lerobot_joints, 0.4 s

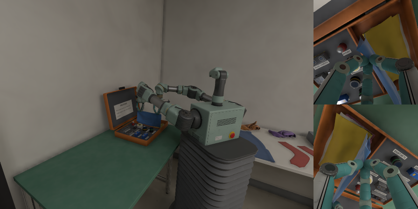R joints 105 -18 -95 48 -109 108 76, 529 175 172, 5 5 -100, -70 72 0, 0, tips 0 -14 145, 6 1 147, -4 1 147. L joints 110 26 -118 52 -100 101 -56, 659 301 167, 8 6 -99, 70 -72 1, 2, tips 0 16 144, 4 1 147, -6 1 147. Torso joints 329. Base. Camera -607 678 622, 88 -38 -28, -39 -92 4
{"right_j1.pos": 105.0, "right_j2.pos": -17.6, "right_j3.pos": -94.8, "right_j4.pos": 47.8, "right_j5.pos": -109.4, "right_j6.pos": 108.0, "right_j7.pos": 76.4, "right_grip.pos": 0, "right_thumb_x.pos": 0.0, "right_thumb_y.pos": -14.3, "right_thumb_z.pos": 144.8, "right_index_x.pos": 6.2, "right_index_y.pos": 0.5, "right_index_z.pos": 147.1, "right_middle_x.pos": -4.0, "right_middle_y.pos": 0.9, "right_middle_z.pos": 146.5, "left_j1.pos": 110.3, "left_j2.pos": 26.4, "left_j3.pos": -118.3, "left_j4.pos": 52.0, "left_j5.pos": -100.4, "left_j6.pos": 100.6, "left_j7.pos": -55.9, "left_grip.pos": 1, "left_thumb_x.pos": 0.0, "left_thumb_y.pos": 16.2, "left_thumb_z.pos": 144.3, "left_index_x.pos": 4.3, "left_index_y.pos": 1.1, "left_index_z.pos": 146.7, "left_middle_x.pos": -5.8, "left_middle_y.pos": 1.2, "left_middle_z.pos": 146.8, "t1.pos": 328.9, "forward.pos": 0.0, "left.pos": 0.0, "turn_left.pos": 0.0}

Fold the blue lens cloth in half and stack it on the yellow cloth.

{"right_j1.pos": 104.7, "right_j2.pos": -17.4, "right_j3.pos": -94.8, "right_j4.pos": 48.1, "right_j5.pos": -109.5, "right_j6.pos": 107.7, "right_j7.pos": 76.5, "right_grip.pos": 7, "right_thumb_x.pos": 0.0, "right_thumb_y.pos": -3.3, "right_thumb_z.pos": 139.5, "right_index_x.pos": -15.4, "right_index_y.pos": -9.1, "right_index_z.pos": 132.3, "right_middle_x.pos": 15.9, "right_middle_y.pos": -8.9, "right_middle_z.pos": 132.2, "left_j1.pos": 110.0, "left_j2.pos": 26.2, "left_j3.pos": -118.1, "left_j4.pos": 52.2, "left_j5.pos": -100.6, "left_j6.pos": 99.9, "left_j7.pos": -55.1, "left_grip.pos": 10, "left_thumb_x.pos": 0.0, "left_thumb_y.pos": 6.5, "left_thumb_z.pos": 139.4, "left_index_x.pos": -16.9, "left_index_y.pos": 10.1, "left_index_z.pos": 131.2, "left_middle_x.pos": 16.3, "left_middle_y.pos": 9.5, "left_middle_z.pos": 132.0, "t1.pos": 328.9, "forward.pos": 0.1, "left.pos": -0.2, "turn_left.pos": 0.0}
